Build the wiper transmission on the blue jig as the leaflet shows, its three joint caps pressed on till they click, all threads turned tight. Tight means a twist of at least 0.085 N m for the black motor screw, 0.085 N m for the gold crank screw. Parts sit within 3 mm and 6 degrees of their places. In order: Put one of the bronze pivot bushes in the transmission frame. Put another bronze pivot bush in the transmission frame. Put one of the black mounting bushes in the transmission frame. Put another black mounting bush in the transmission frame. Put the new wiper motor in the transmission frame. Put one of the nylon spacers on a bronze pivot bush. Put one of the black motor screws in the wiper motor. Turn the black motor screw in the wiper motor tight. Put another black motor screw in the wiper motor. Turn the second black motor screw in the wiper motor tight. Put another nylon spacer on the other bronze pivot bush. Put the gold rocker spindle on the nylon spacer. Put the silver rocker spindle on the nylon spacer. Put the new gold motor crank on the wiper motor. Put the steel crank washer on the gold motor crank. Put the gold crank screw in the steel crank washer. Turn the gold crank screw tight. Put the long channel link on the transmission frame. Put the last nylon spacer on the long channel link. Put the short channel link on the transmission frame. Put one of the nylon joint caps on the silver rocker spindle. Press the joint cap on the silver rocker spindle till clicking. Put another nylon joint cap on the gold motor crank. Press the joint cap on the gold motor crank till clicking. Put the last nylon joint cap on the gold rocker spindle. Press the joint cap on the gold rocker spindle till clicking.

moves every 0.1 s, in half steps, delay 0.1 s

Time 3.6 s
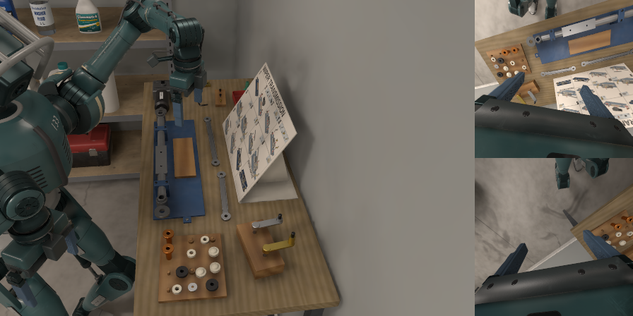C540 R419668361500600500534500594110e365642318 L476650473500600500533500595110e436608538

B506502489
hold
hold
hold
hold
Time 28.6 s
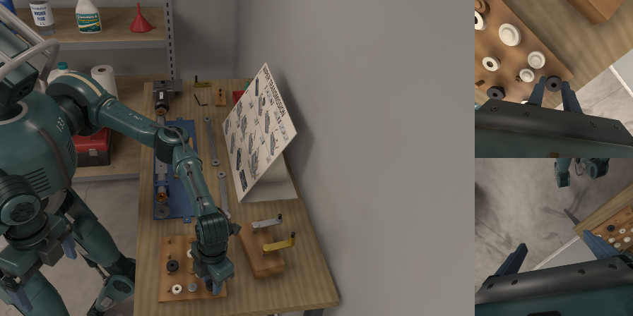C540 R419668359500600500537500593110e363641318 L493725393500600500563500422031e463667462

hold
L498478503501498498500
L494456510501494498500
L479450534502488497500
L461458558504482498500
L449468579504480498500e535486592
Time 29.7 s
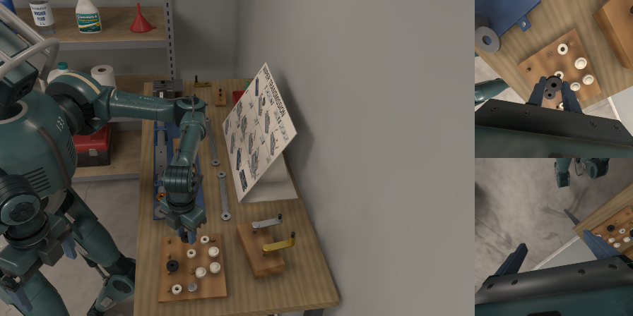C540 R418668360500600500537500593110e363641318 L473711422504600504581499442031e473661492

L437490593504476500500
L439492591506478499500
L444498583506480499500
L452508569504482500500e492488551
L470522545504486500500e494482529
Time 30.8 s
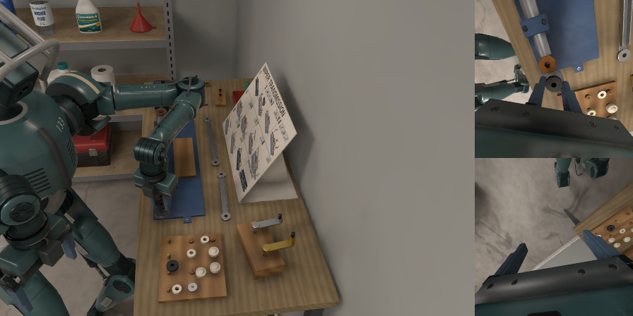C540 R418668359500600500537500593110e363641318 L454713450504599510593500464031e471660517

L500512500
L500514500
L500512500
L499508497
L499504494
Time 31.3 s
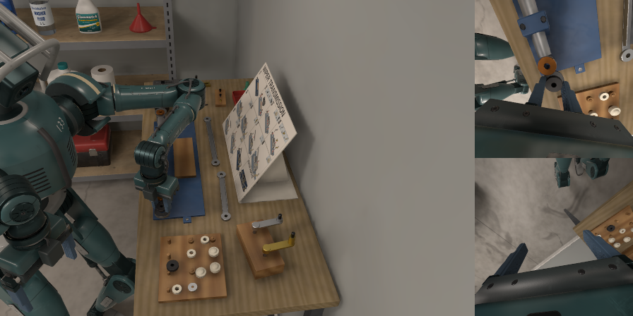C540 R418668360500600500537500593110e363641318 L454716450504599511593500464031e471661517

L496504491
L496504491497498501500
L499502497493498503500
L501502498485500505500
L502504501482500506500
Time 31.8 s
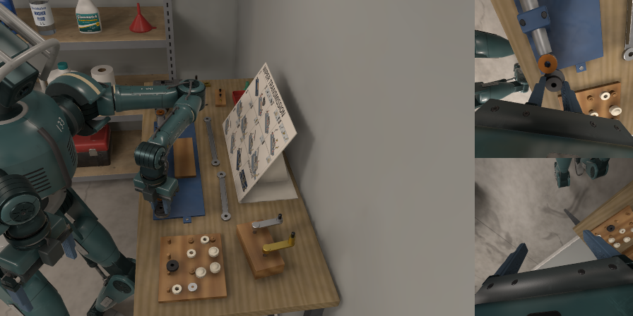C540 R419668360500600500537500593110e363641318 L454716449502600508594501465031e471662516

L502504504485500505500
L501502503491500504500
L502500501
hold
hold
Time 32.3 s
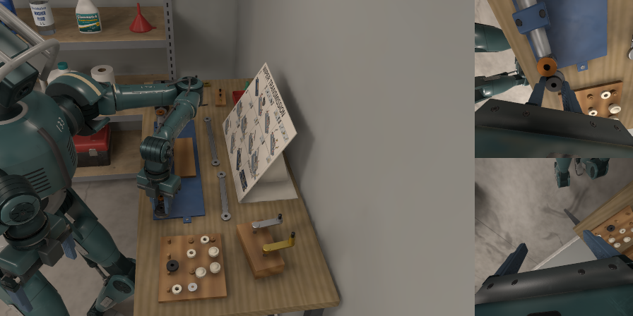C540 R418668359500600500537500593110e363641318 L454717449499600499593500464031e469664524

L502508501
L502516501500502500500
L502514501
hold
hold
L502504501
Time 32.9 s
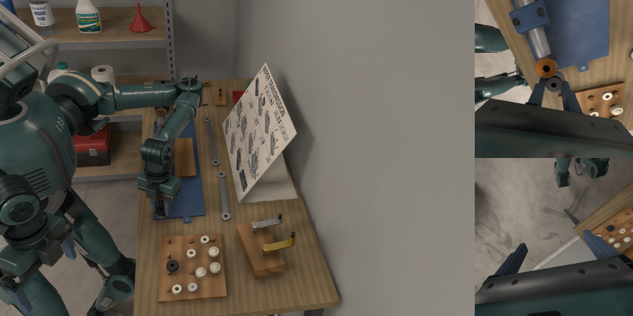C540 R418668359500600500537500593110e363641318 L454719449499600499593500464031e469665524

L502502501502500501510
L502500501
hold
hold
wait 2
L500480500
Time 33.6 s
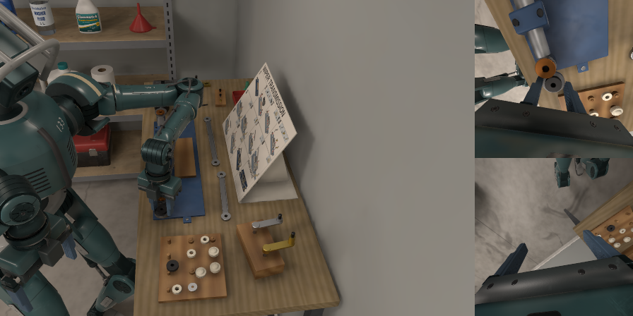C540 R419668359500600500537500593110e363641318 L455719449499600499593501464041e469665523

L498460499500498500500
L501456491500490500500
L504464482500482500500
L511474464500474500500
L514482447501468498500
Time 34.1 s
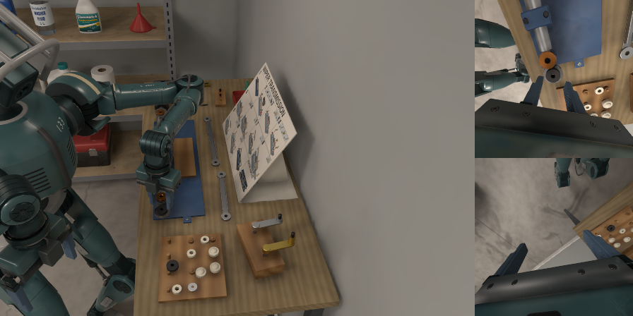C540 R418668360500600500537500593110e363641318 L455710447499600499596501471041e470661521

L517492435501466498500
L520498430500466500500e512492432
L521502428500464500500e506492433
L518504429498464499500
L518506429498466499500
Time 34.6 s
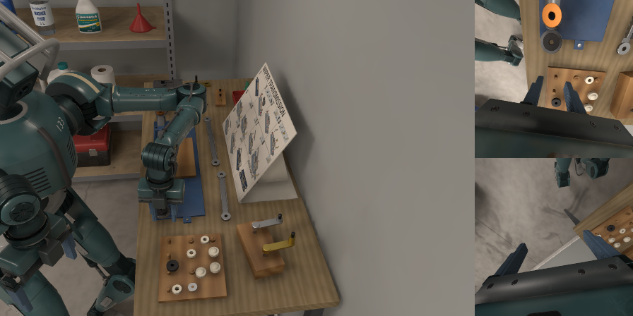C540 R419668360500600500537500593110e363641318 L460708430499600500600501502041e473658504

L520508430500466500500
L519512432500464500500
L519518436500466500500
L515524450498470499500
L509530466498474499500
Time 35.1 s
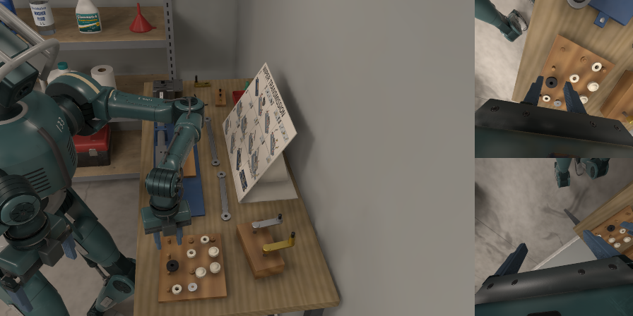C540 R418668359500600500537500593110e363641318 L465711412499600500594501535041e472660486

L504532482500482500500
L503528492500490500500
L501516498
L500506500498498499500
hold
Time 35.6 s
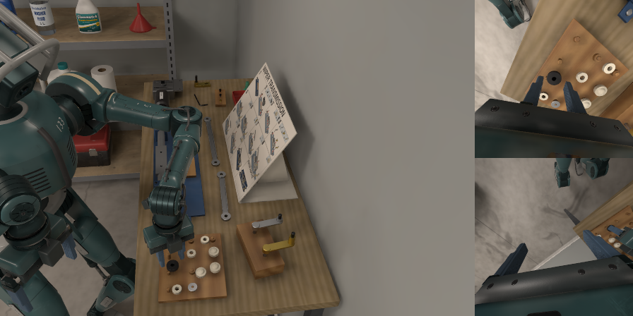C540 R419668359500600500537500593110e363641318 L466718407499600500588501548041e471663482

hold
L502514501
L502528501
L503530499
L501524498
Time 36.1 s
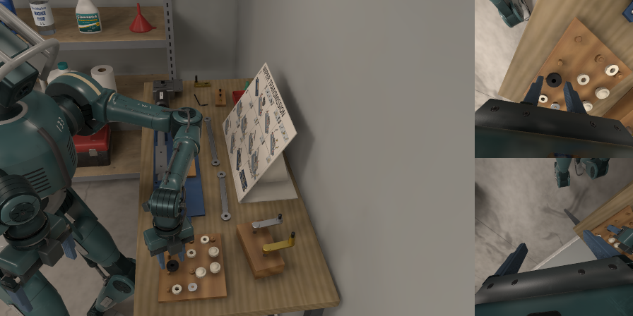C540 R418668359500600500537500593110e363641318 L466721407500600500587501549041e471665482

Le500498500
hold
L500500500
L500502500502500501460
hold
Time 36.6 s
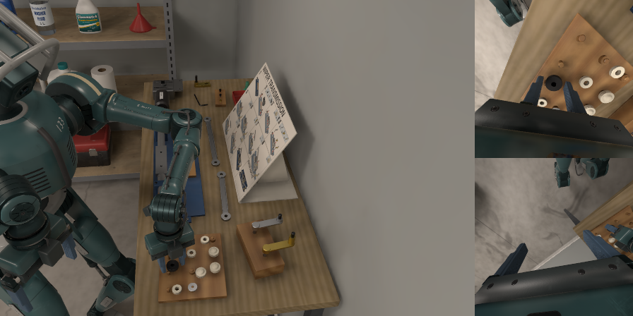C540 R418668359500600500537500593110e363641318 L467724407500600500587501548041e471666482

hold
hold
hold
hold
L498478503500496500500
L498458511500490500500
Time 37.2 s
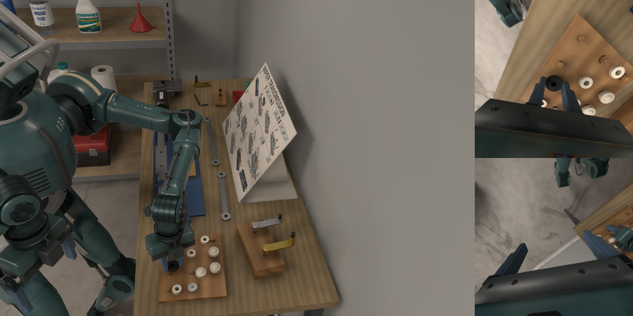C540 R419668359500600500537500593110e363641318 L467725407499600500587501549030e471666481

L495450530502480501500
L491450553502470501500
L489456575503464502500
L486462588503462502500
L485468596503462502500
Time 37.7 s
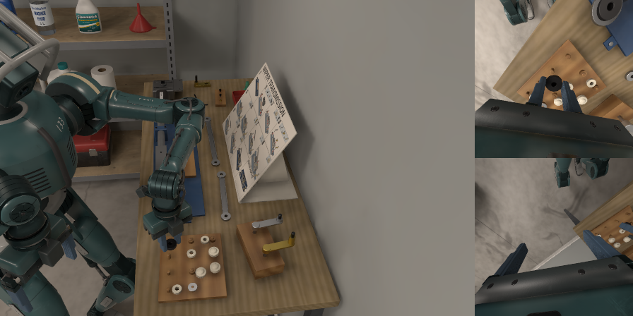C540 R419668359500600500537500593110e363641318 L465712417499600501575500566030e473661492

Re500500500 L483472603503462502500e496484597
L481476606502462504500e490484600
L480478608502464504500
L482482609502464501500
L482484609502464501500
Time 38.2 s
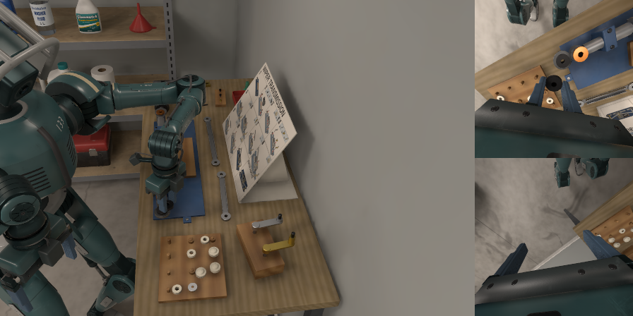C540 R419668359500600500537500593110e363641318 L460704445496600501547501588030e471657518

L480484608502464504500
L479486609502464504500
L479486609502464501500
L480488608501464503500
L480488608501464503500
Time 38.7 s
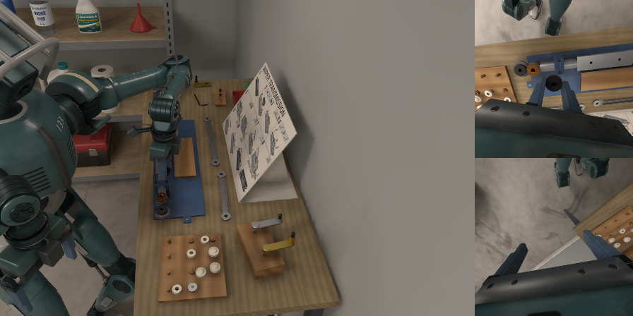C540 R419668359500600500537500593110e363641318 L455700474495600501515500599030e456656548

L480490608502464504500
L480490608501466503500
L481490606501466503500
L479490605502466501500e368512552
L481492606502466501500e368518538
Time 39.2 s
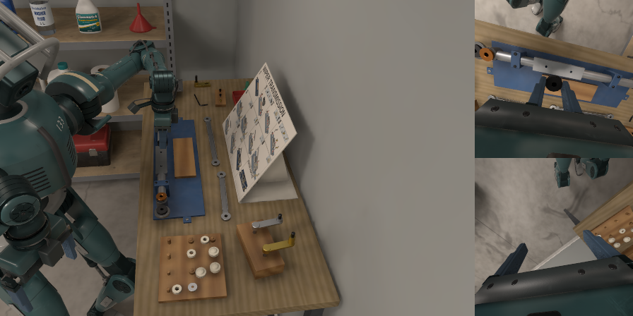C540 R419668360500600500537500593110e363641318 L449697504493600499482500598030e424657572

L480496608501464503500e366512523
L480496608501464503500e365488508
Re503502499 L479498605499464502500e370462497
L479500605499464502500e381442483
L481502606502464501500e402448476
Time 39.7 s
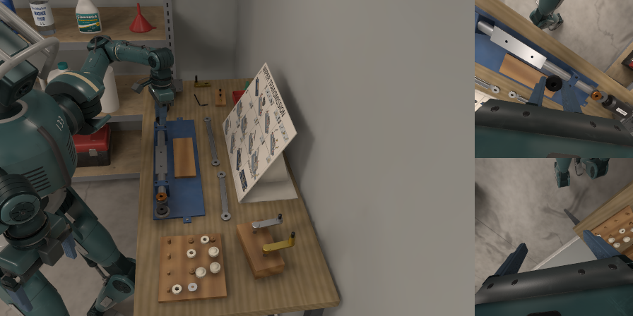C540 R418668360500600500537500593110e363641318 L444695533492600496450500587030e387656577

L484504605502462501500e424472479
L482510604500462500500e442492480
L481516599499462502500e457504485
L483524591499462502500e471506489
L487532581500464500500
